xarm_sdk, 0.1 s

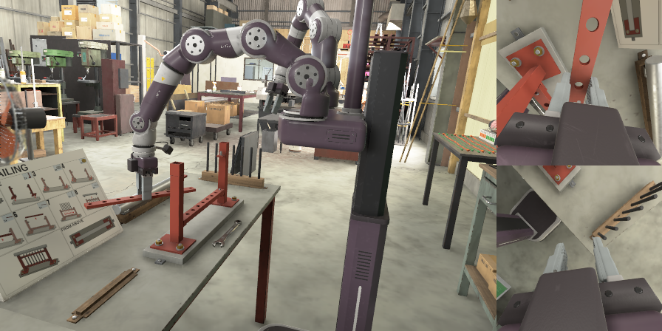R 299 -406 381, 18 29 -94, 85 -53 0, 42. L 519 253 155, 1 1 -100, 82 -57 0, 28. Base. Camera -86 1177 527, 28 -93 -24, -95 -30 5
right.set_servo_cartesian([298.9, -405.8, 380.7, 179.9, -19.9, 58.0])
right.set_gripper_position(379)
left.set_servo_cartesian([519.1, 253.5, 155.0, 179.8, -0.5, 55.5])
left.set_gripper_position(252)
base.move(0.0, 0.0, 0.0)

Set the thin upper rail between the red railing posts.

right.set_servo_cartesian([298.7, -405.8, 380.8, 179.8, -19.9, 58.0])
left.set_servo_cartesian([519.2, 228.2, 211.1, 180.4, 0.1, 40.0])
left.set_gripper_position(0)
base.move(-0.2, 0.0, 0.0)
